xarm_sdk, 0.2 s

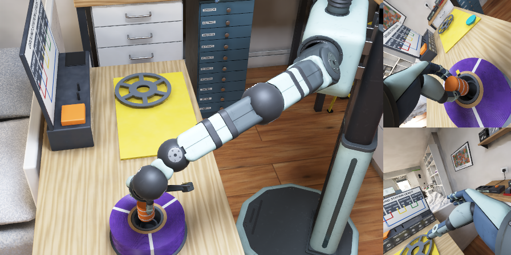R 492 -182 289, 52 81 -28, 86 -47 21, 81, tips 13 -10 103, 18 89 104, 3 90 105, -11 90 102. L 394 630 119, 0 0 -100, -67 74 0, 34, tips 13 -14 105, 20 -61 105, 5 -61 105, -8 -36 47. Base. Camera 74 1264 974, 23 -72 -66, -95 -32 1
right.set_servo_cartesian([491.7, -182.3, 289.0, 142.6, -69.7, 96.8])
right.set_gripper_position(850)
right.move_thumb(12.5, -10.3, 103.3)
right.move_index(17.8, 89.0, 104.3)
right.move_middle(3.3, 89.6, 105.3)
right.move_ring(-10.6, 89.9, 102.2)
left.set_servo_cartesian([394.5, 630.4, 119.3, 179.8, 0.0, -137.7])
left.set_gripper_position(361)
left.move_thumb(12.8, -14.1, 104.5)
left.move_index(19.8, -60.7, 105.3)
left.move_middle(4.9, -61.1, 105.3)
left.move_ring(-8.5, -35.7, 46.8)
base.move(0.0, 0.0, 0.0)

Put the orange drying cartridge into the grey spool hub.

right.set_servo_cartesian([491.8, -182.2, 289.0, 142.4, -69.8, 96.9])
left.set_servo_cartesian([393.4, 628.3, 115.5, 179.6, 0.6, -137.7])
left.set_gripper_position(206)
left.move_thumb(13.9, -29.3, 102.4)
left.move_index(18.8, -52.5, 104.2)
left.move_middle(4.9, -53.9, 103.3)
left.move_ring(-8.4, -35.3, 47.6)
base.move(-0.1, -0.1, 0.0)
